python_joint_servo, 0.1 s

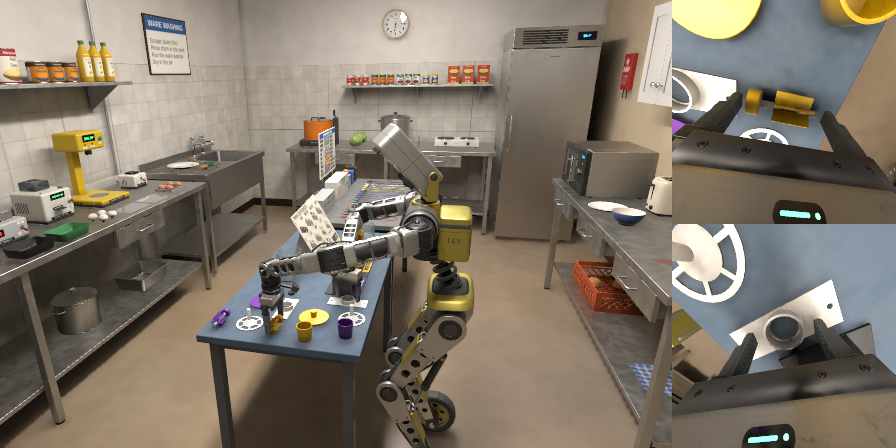R joints 76 8 -101 100 -106 80 -160, 328 41 30, -1 0 -100, 97 -25 -1, 80. L joints 85 38 -108 65 96 -70 25, 543 291 35, -1 0 -100, 1 100 0, 110. Torso joints 375. Base. Camera -35 1597 875, 24 -92 -32, -97 -25 -2
right.servo_j([1.321, 0.135, -1.759, 1.754, -1.852, 1.402, -2.794])
right.gripper.move(0.080)
left.servo_j([1.489, 0.670, -1.886, 1.132, 1.678, -1.222, 0.443])
left.gripper.move(0.110)
torso.move(0.375)
base.move(0.000, 0.000, 0.000)

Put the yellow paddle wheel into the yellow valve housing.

right.servo_j([1.308, 0.133, -1.772, 1.743, -1.868, 1.388, -2.797])
left.servo_j([1.459, 0.659, -1.883, 1.111, 1.668, -1.197, 0.437])
